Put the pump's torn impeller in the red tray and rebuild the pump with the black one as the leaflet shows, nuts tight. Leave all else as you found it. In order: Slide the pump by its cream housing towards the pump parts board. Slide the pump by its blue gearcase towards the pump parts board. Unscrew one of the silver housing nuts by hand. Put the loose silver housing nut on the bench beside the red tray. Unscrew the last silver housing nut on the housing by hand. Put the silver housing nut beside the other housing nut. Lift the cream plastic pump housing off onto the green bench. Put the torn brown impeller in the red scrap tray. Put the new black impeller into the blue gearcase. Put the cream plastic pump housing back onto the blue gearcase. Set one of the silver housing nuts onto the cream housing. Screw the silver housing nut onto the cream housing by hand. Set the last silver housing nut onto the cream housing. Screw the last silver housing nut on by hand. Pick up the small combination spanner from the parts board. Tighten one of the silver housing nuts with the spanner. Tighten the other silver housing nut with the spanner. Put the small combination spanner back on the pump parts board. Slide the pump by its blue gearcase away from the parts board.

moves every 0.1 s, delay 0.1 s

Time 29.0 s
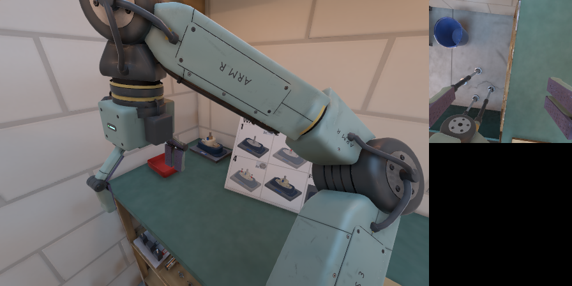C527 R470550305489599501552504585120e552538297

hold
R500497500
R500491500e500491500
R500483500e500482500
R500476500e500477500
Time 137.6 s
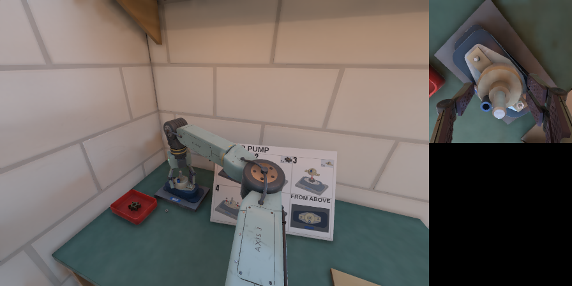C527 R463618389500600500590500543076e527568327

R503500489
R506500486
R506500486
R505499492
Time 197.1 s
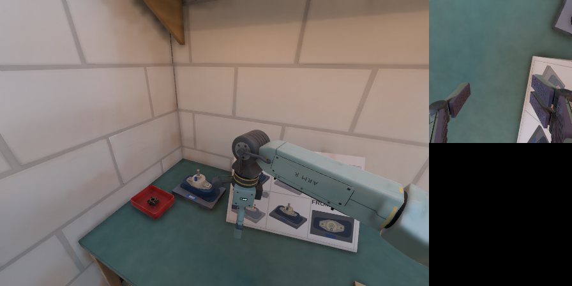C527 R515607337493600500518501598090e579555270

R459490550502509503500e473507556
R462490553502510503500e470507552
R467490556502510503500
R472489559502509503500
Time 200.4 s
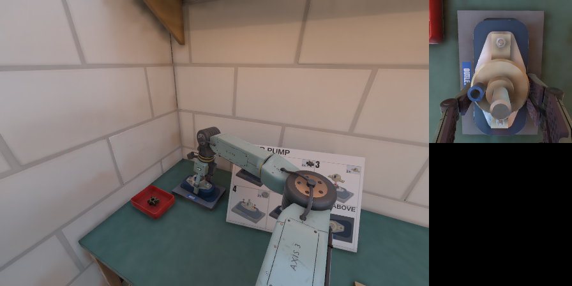C527 R484624392485598508548500588070e549568316

R500500500500500500490
hold
hold
hold
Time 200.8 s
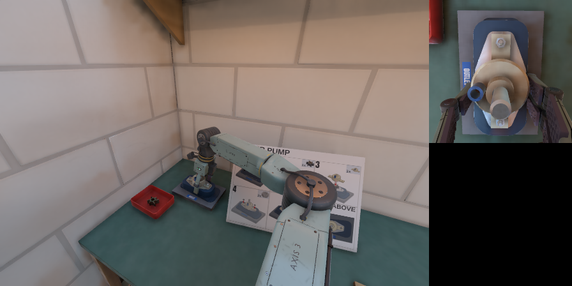C527 R484624392485598508548500588070e549568316

hold
R500499502
R499499505
R499498507
R499498509
R499498512501501501500
R499497515
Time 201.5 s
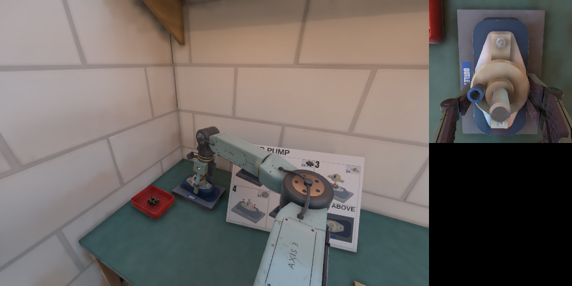C526 R484624393486599507548501588070e547568317

R499497518
R499497519
R499497523
R499497522
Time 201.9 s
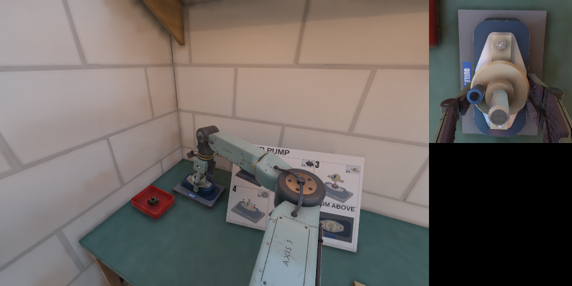C527 R484624397486599506548502588070e544569320

R499497522
R499497524
R499497525
R500497524
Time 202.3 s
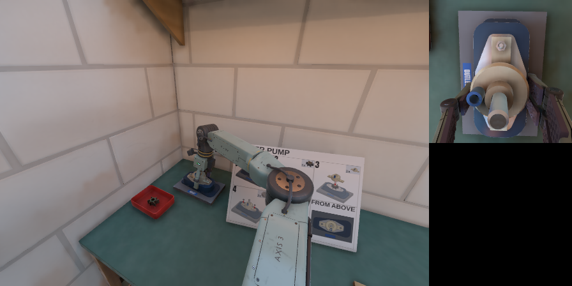C526 R483624402486599505548502588070e539570322

R500497525504502501500
R500497525
R500497525
R500497523
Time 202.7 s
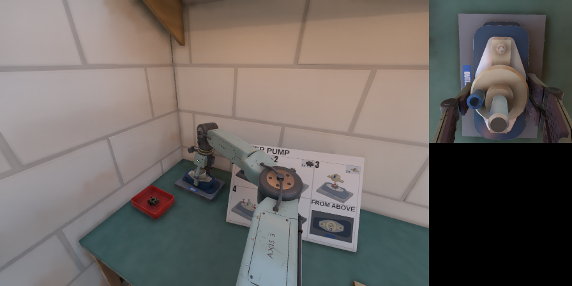C526 R483624407485599506549502587070e534571325

R500497522
R499497524
R500497524503501500500
R500497524503501501500
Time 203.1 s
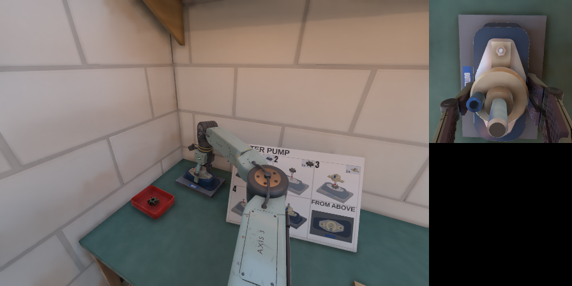C526 R483624412486599506549502587070e530572327

R500497524
R500497523
R500497522
R500497522
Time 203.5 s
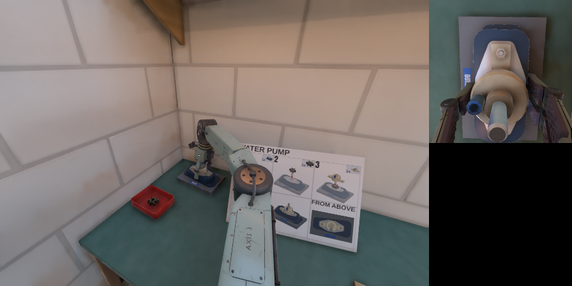C526 R482624417486599506550502587070e522573330

R500497518
hold
hold
hold
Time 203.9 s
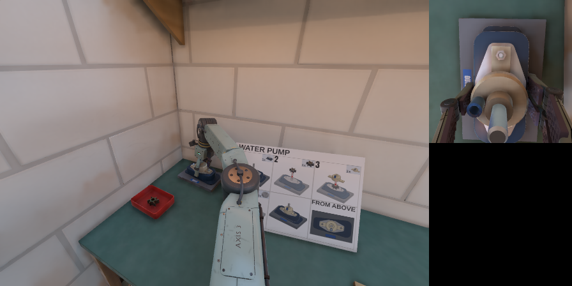C527 R482624421485599506550502586070e515573331

R500498504
R500499501503500500522
R500499500
hold
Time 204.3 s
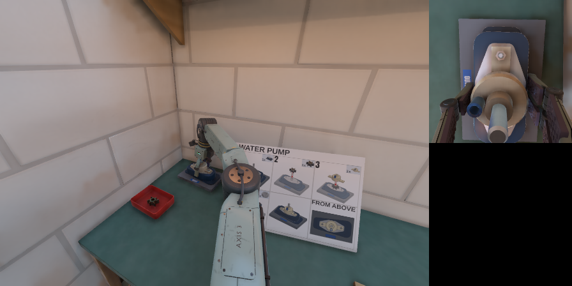C527 R482624421485599507551501586072e517573330

hold
hold
hold
R500498500500500500508
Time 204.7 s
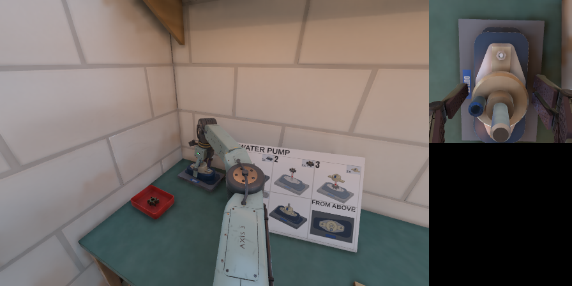C527 R482624421485599509550500586092e519573330

R500488500
R500476500502500501500
R500465501507500501500
R501458501512500501500
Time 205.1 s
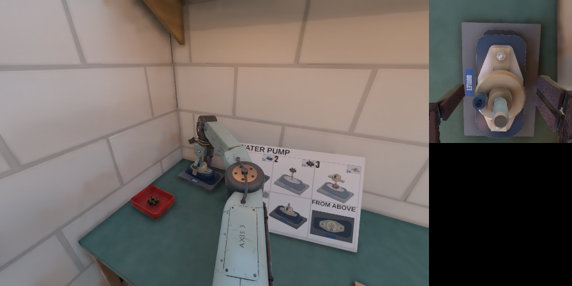C527 R482617421485598511551498586100e521569329

R500451498517502501500
R501448492520505501520
R502458476518510501500
R504471460514516500500e549479465
